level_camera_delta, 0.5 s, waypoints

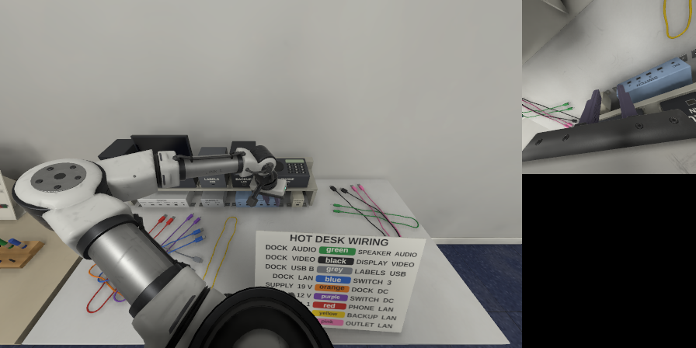R 43 513 402, 18 97 14, -93 13 35, 30. Base. Head 0 43. Camera 674, 0 68 73, 100 0 0

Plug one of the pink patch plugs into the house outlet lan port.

R490531512504483505500 B500500500
